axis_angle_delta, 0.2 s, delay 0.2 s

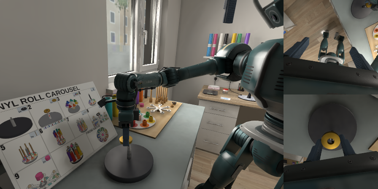R 591 -125 114, 0 1 -100, -22 -98 -1, 47. L 401 115 503, 0 0 -100, 0 -100 0, 110. Base. Camera 699 343 426, -31 -91 -29, -95 32 4

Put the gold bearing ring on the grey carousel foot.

right position: -1.3 -0.1 -2.1; rotation: -0.79 0.62 0.00 0.5; gripper: 3.6
left position: 0.0 0.0 0.0
base: 0.0 0.0 0.0
